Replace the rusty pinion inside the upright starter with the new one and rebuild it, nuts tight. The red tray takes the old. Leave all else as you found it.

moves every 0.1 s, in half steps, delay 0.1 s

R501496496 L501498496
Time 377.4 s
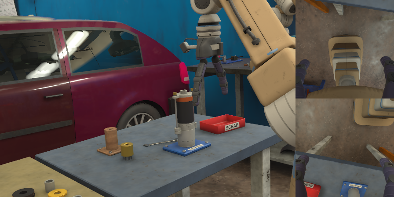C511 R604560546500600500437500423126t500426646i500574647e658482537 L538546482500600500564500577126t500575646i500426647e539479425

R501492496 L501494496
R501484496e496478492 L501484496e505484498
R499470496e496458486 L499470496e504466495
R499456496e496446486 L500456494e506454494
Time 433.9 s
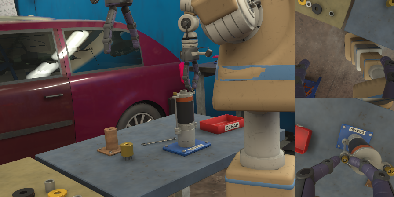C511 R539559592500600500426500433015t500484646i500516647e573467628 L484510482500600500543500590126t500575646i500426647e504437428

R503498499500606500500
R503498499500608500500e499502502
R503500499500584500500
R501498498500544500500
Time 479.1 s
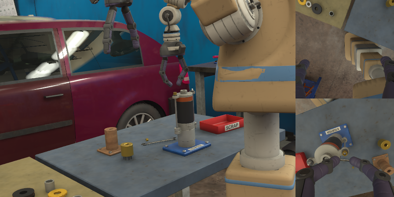C511 R521552577500600500405500469016t500483646i500516646e557462613 L484510482500600500543500590126t500575646i500426647e504438428

R502510501
R502508501
hold
hold
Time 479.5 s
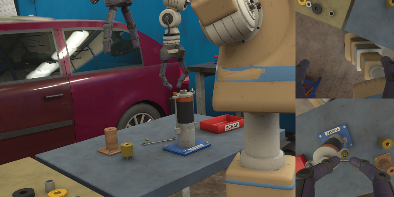C511 R521554577500600500405500470016t500483646i500516646e557463613 L484510482500600500543500590126t500575646i500426647e504438428

R504500499
R504510499500496500500
R503520499500494500500
R503522499
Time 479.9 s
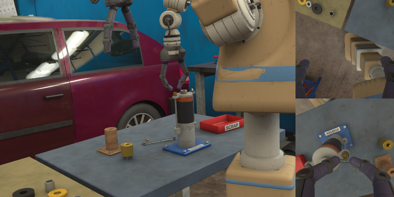C511 R521557577500600500406500467016t500483646i500516646e556465613 L484510482500600500543500590126t500575646i500426647e504438428

R502518501499498502500
R503510499
R503502499500498500500
hold
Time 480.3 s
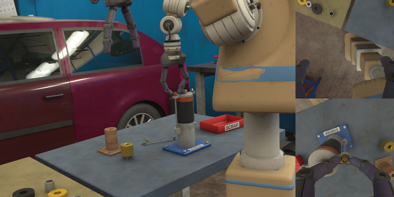C511 R521559577500600500406500466016t500483646i500516646e555467614 L484510482500600500543500590126t500575646i500426647e504438428

hold
Rt500504500i500496500
hold
Rt500504500i500496500
Rt500504500i500496500
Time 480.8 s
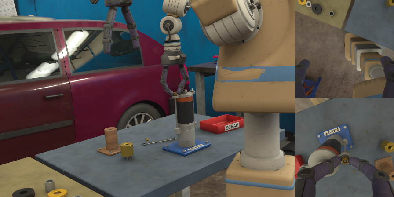C511 R521559577500600500406500466010t500487646i500513646e555467613 L484510482500600500543500590126t500575646i500426647e504438428

Rt500504500i500501500
Rt500501500i500498499
Rt500504498i500492497
Rt500507496i500486494
R503498499500494500500t500508496i500485494
R503498499500458500500t500509496
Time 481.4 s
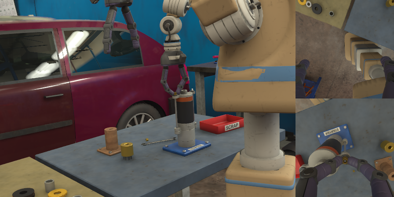C511 R521559577500600500406500465006t500489645i500511646e555467613 L484510482500600500543500590126t500575646i500426647e504438428

R503496499500420500500e500490494
R503496499500400500500
R503498499500398500500
R503498499499400502500e502490494
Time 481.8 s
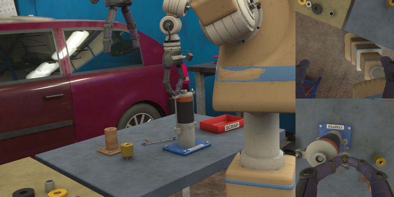C511 R521559577500600500441500419006t500489645i500511646e555465612 L484510482500600500543500590126t500575646i500426647e504438428

R503496499499400502500
R503496499500398500500
R503498499500398500500
R503498499500398500500e500488489
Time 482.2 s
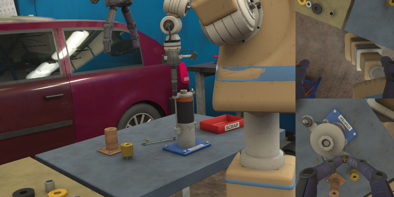C511 R521559577500600500521500402006t500489645i500511646e555463611 L484510482500600500543500590126t500575646i500426647e504438428

R504496499502398501500
R504496499502398501500
R504498499500398500500
R503498499500398500500e501490492
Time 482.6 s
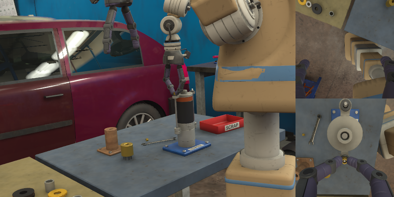C511 R521559577500600500577500436006t500488645i500511646e556460610 L484510482500600500543500590126t500575646i500426647e504437428

R504498499500400500500
R504498499500398500500
R504498499500398500500e501490492
R503498499500400500500
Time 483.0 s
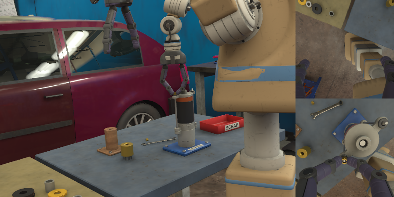C511 R521559577500600500600500506006t500488646i500510646e556458608 L484510482500600500543500590126t500575646i500426647e504438428

R503498499500396500500
R504498501500400500500
R504498501500398500500e499504504
R503498499500396500500
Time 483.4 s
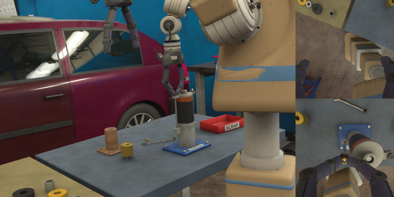C511 R521559577500600500561500580006t500488646i500510646e556457607 L484510482500600500543500590126t500575646i500426647e504437428

R503498499500400500500
R504498499500398500500e499502502
R504498499500400500500
R502498501500398500500
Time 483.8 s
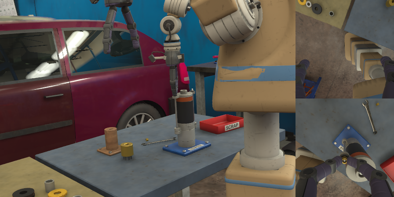C511 R521559577500600500499500600006t500488645i500511646e556457607 L484510482500600500543500590126t500575646i500426647e504438428

R502498501500406500500
R504498499500440500500
hold
R504498501498496499500
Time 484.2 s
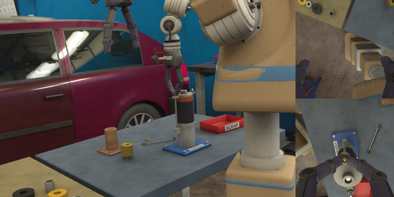C511 R521559577500600501447500585006t500489645i500511646e556456606 L484510482500600500543500590126t500575646i500426647e504437428

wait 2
Rt500507497i500491496
Rt500502499i500497499
Rt500499500i500501500
Rt500497500i500503500
Rt500497500
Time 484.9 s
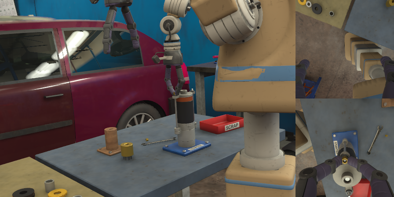C511 R521559577500600500447500585008t500487646i500512646e557456606 L484510482500600500543500590126t500575646i500426647e504437428

hold
R501498498502508501500i500501500
R501496498502544501500t500499500i500501500
R503496499500584500500i500501500
